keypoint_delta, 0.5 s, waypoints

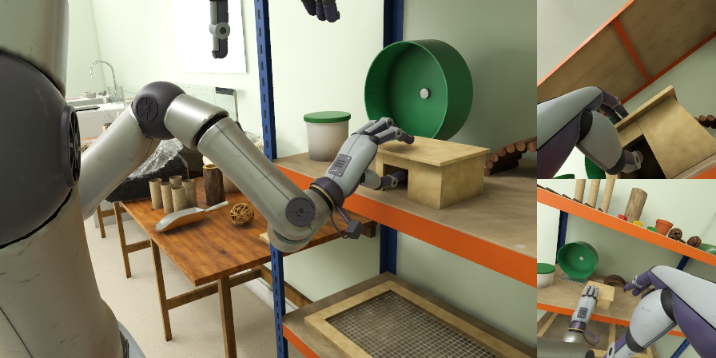R 2 -20 539, 19 90 40, 91 -31 26, 106, tips 16 -12 136, 28 115 137, 5 116 138, -18 116 134. L 228 213 778, 84 18 52, -15 98 -9, 52, tips 17 -18 137, 26 -86 138, 6 -88 138, -15 -88 134. Camera 1314, -2 29 96, 100 6 0

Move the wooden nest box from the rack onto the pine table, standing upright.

R500500500 L533500520502488500498510498t500495500i500506500m500505500r500508500
